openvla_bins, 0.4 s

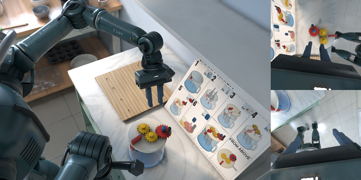R -81 250 589, 0 68 74, 25 72 -65, 110. L 69 40 829, 11 88 47, -94 25 -24, 27. Base. Camera 1746, 0 -68 -74

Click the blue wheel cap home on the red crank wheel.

128 128 128 128 128 128 255 128 127 128 128 128 128 62 128 128 128
